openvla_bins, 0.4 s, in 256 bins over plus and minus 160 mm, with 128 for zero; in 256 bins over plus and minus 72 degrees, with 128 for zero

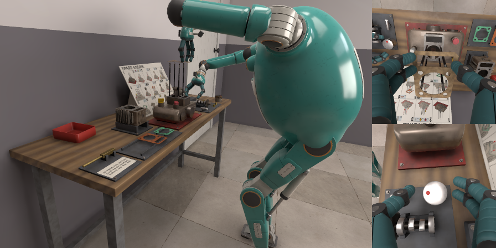R 42 -176 1401, -33 89 -32, -89 -19 41, 59, tips 0 -39 146, 12 38 146, -12 37 146. L -1 -324 1112, -4 94 33, -43 28 -86, 55, tips 0 36 146, 12 -36 146, -12 -36 147. Base. Camera 1063, 4 -94 -33

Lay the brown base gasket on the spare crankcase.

128 128 128 128 128 128 121 128 128 128 128 128 128 128 128 128 128 137 132 128 129 128 80 128 128 128 128 128 128 128 128 128 128 128 128
